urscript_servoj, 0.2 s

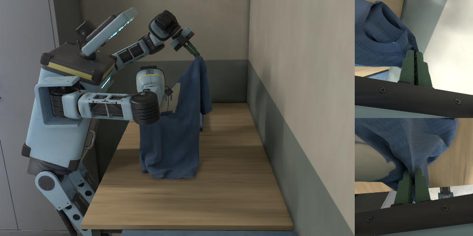R joints 111 24 -80 122 95 -90 99, 346 -26 248, 0 14 -99, 0 -99 -14, 6. L joints 130 31 -70 100 74 -96 -22, 547 119 497, 67 -8 -73, 74 5 67, 3. Torso joints 459. Base. Camera 529 -1630 831, -4 94 -34, 100 3 -3
servoj([1.9288, 0.4177, -1.3969, 2.1286, 1.6540, -1.5770, 1.7199]) # right
rq_move(241) # right
servoj([2.2677, 0.5394, -1.2290, 1.7530, 1.2959, -1.6773, -0.3834]) # left
rq_move(249) # left
set_torso([0.459])
set_base([0.000, 0.000, 0.0000])

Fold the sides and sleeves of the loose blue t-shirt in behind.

servoj([1.9008, 0.3540, -1.4393, 2.0917, 1.5990, -1.5601, 1.7417]) # right
rq_move(247) # right
servoj([2.2318, 0.5935, -1.2294, 1.7931, 1.3082, -1.6765, -0.3980]) # left
rq_move(250) # left
